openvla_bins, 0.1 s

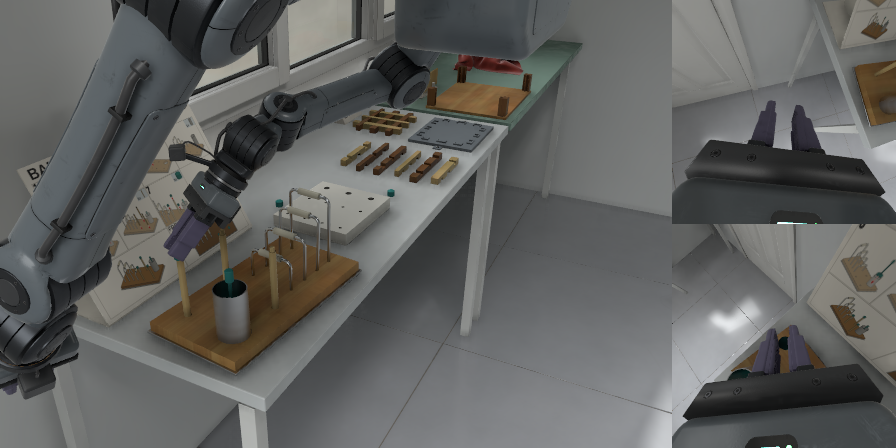R -257 39 1058, -59 81 8, -46 -41 79, 17. L -361 174 759, -39 44 81, 80 -28 54, 25. Base. Camera 1483, 0 -89 -46

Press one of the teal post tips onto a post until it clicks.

128 129 128 128 128 128 0 128 128 128 128 128 128 69 128 128 128
